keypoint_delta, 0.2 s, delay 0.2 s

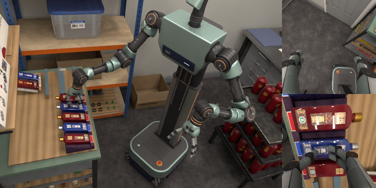R -280 1233 1078, -25 97 -7, -93 -26 -27, 25, tips 0 -36 146, 12 5 146, -12 6 146. L 348 1080 724, -29 90 -32, -73 0 68, 126, tips 0 75 145, 12 -74 147, -12 -74 147. Base. Camera 1331, 9 71 70, 99 -13 0

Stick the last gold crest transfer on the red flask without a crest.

R505483502504501502496499500t500499499i500500500m500500500 L501500501501499500501499500 B500500500
